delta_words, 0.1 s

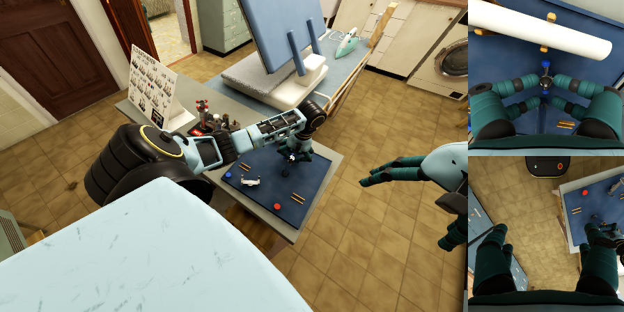R 300 301 120, 0 100 0, -59 0 81, 112, tips 19 -66 131, 19 66 131, -19 66 131, -19 -66 131. L 232 592 428, 0 100 0, 93 0 -37, 16, tips 19 16 109, 19 -16 109, -19 -16 109, -19 16 109. Base. Head 54 53. Camera 632, 0 80 59, 100 0 0

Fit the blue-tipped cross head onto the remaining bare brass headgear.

R right 0 L right 1 down 1 away 2 tipaway 0 open 1t500500500i500500500m500500500r500500500 B500500500
